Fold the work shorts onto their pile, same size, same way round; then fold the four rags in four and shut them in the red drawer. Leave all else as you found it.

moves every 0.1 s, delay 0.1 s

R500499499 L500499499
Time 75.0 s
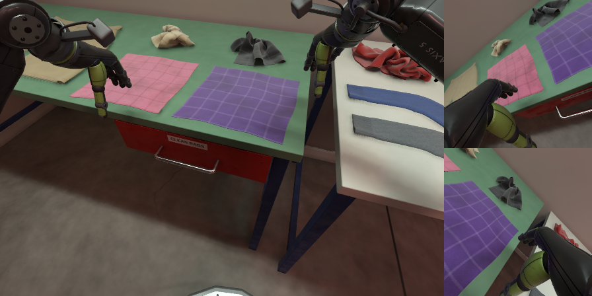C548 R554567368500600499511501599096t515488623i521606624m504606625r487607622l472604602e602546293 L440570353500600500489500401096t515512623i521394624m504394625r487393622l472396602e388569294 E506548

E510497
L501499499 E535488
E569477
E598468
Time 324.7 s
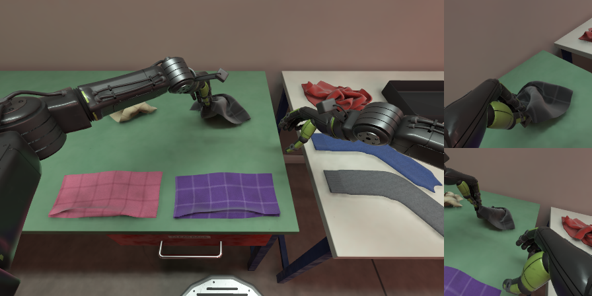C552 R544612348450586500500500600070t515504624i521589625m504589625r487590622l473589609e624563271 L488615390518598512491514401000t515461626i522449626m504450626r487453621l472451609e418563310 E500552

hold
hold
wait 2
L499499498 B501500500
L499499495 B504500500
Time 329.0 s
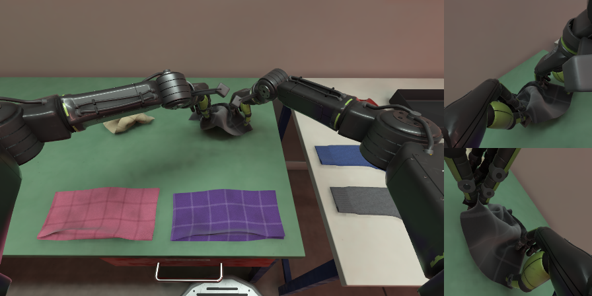C552 R516633390500600500447500585048t515515624i521578625m504578625r487579622l472581609e575570310 L489614375518598512491514401000t515461626i522449626m504450626r487453621l472451609e411563307 E500552

hold
R500502499e497499501
R500506500
R500510501
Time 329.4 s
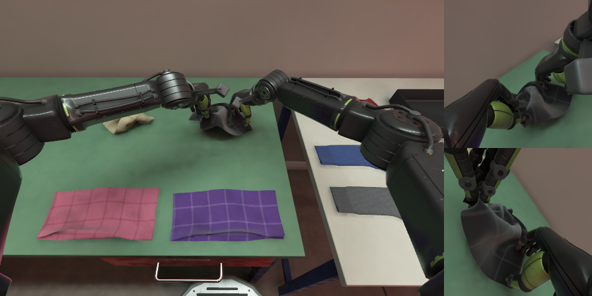C552 R516634390500600500447500585048t515515624i521578625m504578625r487579622l472581609e575570310 L489614375519598512491513401000t515461626i522449626m504450626r487453621l472451609e411563307 E500552

R500513500
R500511500
R500508500
R500503499
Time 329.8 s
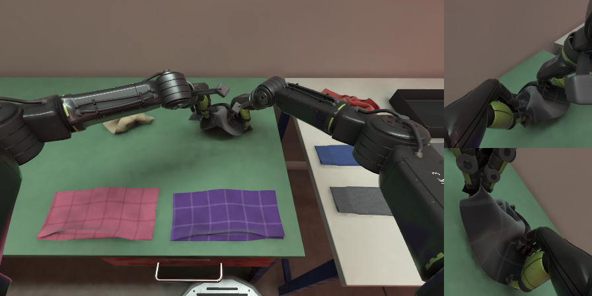C552 R516639391500600500447500585048t515515624i521578625m504578625r487579622l472581609e573573310 L489614375518598512491513401000t515461626i522449626m504450626r487453621l472451609e411563307 E500552

hold
R500499498
hold
hold
hold
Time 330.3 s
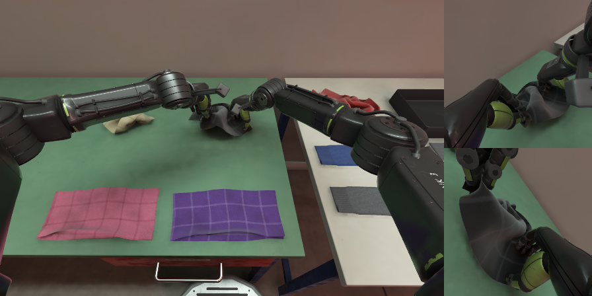C552 R516640391500600500447500585048t515515624i521578625m504578625r487579622l472581609e572573310 L489614375519598512491513401000t515461626i522449626m504450626r487453621l472451609e411563307 E500552

R500500499
R500501499
R500503498
R500505498
R500504498
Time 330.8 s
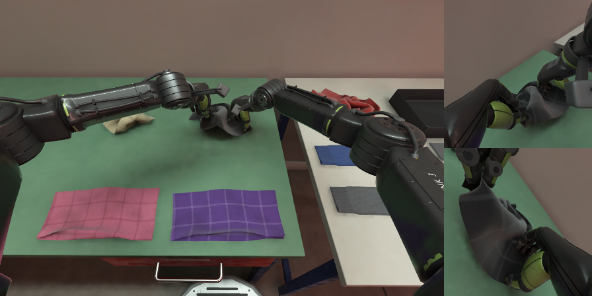C552 R516641391500600500447500585048t515515624i521578625m504578625r487579622l472581609e571575310 L489614375519598512491513401000t515461626i522449626m504450626r487453621l472451609e411563307 E500552

R500502498
R501502498
hold
hold
Rt500505500i500495500m500495500r500495500l500494500
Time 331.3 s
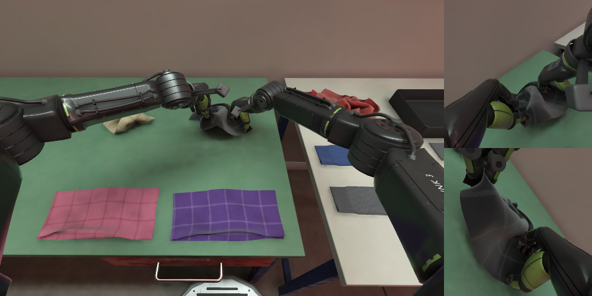C552 R516642391500600500447500585048t515515624i521578625m504578625r487579622l472581609e571575310 L489614375519598512491514401000t515461626i522449626m504450626r487453621l472451609e411563307 E500552

hold
Rm500495500r500495500
Rt500504500i500495500m500495500r500494500l500494500
Rt500504500m500495500r500494500
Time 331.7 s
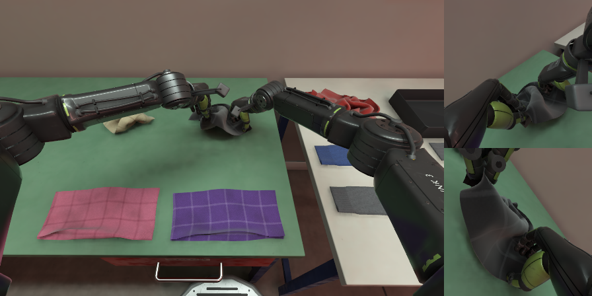C552 R516642391500600500447500585040t515518624i521574625m504573625r487574622l472575609e571575310 L489614375519598512491513401000t515461626i522449626m504450626r487453621l472451609e411563307 E500552

Rt500504500i500496500m500495500r500494500l500495500
Rt500505500i500496500m500495500r500494500l500495500
Ri500496500m500495500r500494500l500495500
Rt500505500i500496500m500495500r500494500l501495500
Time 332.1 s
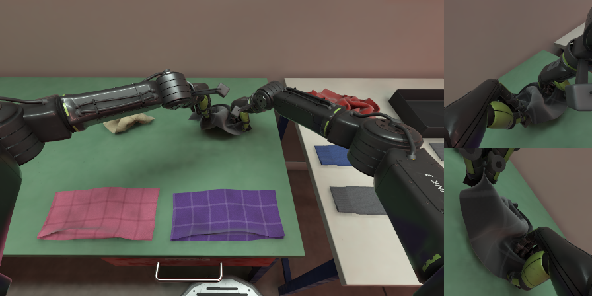C552 R516642391500600500447500585032t514521624i521568625m504567625r487566622l472568609e571575310 L489614376519598512491513401000t515461626i522449626m504450626r487453621l472451609e411563307 E500552

Rt501505500i500496500m500495500r500494500l501495500
Rt501506500i500496500m500495500r500494500l500495500
Rt501506500i500495500m500495500r500494500l500495500
Rt500506500i500495500m500495500r500494499l500495500
